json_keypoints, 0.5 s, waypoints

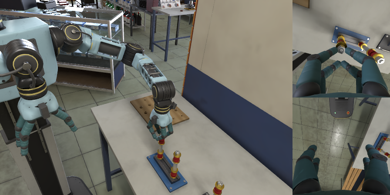R 412 -8 392, 0 0 -100, 0 100 0, 112, tips 19 -66 131, 19 66 131, -19 66 131, -19 -66 131. L 469 381 184, 0 0 -100, 100 7 0, 15, tips 18 16 131, 19 -15 131, -19 -8 128, -19 6 128. Base. Camera 883 -94 802, -60 57 -57, 67 74 3
{"right": {"points": [411.9, -7.7, 512.2, 411.7, -73.8, 392.3, 411.7, 57.9, 392.1], "thumb": [18.6, -65.8, 131.2], "index": [18.6, 65.7, 131.2], "middle": [-18.6, 65.7, 131.2], "ring": [-18.6, -65.7, 131.2]}, "left": {"points": [469.0, 380.6, 304.2, 486.5, 382.3, 184.3, 451.8, 379.8, 184.2], "thumb": [18.3, 15.6, 130.7], "index": [18.6, -15.4, 131.1], "middle": [-18.6, -7.7, 127.8], "ring": [-18.6, 6.4, 128.0]}, "base": [0.0, 0.0, 0.000]}

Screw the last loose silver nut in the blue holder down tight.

{"right": {"points": [412.0, -8.0, 512.2, 411.8, -74.0, 392.3, 411.9, 57.7, 392.1]}, "left": {"points": [485.8, 393.0, 303.4, 492.9, 412.6, 183.4, 477.8, 373.4, 183.5], "thumb": [18.2, 18.8, 130.5], "index": [18.6, -19.9, 131.0], "middle": [-18.6, -17.3, 129.8], "ring": [-18.6, 17.7, 130.0]}, "base": [0.1, 0.1, 0.000]}
